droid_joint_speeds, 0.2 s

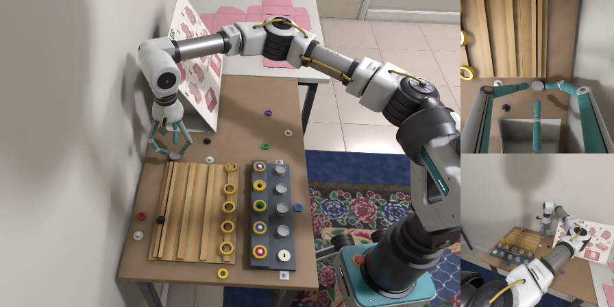R joints 112 47 -91 66 -88 95 -120, 710 -314 46, 0 0 -100, 76 -65 0, 41, tips 0 -27 199, 23 13 199, -23 14 199. Torso joints 164. Camera 651 394 907, -10 -61 -79, -99 14 2

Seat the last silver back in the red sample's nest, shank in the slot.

[-0.09, 0.01, -0.01, 0.02, -0.03, -0.09, 0.01, 0.81, 0.000, -0.002, 0.004, 0.003, 0.004, 0.004, -0.002, 0.003, 0.004, 0.000]
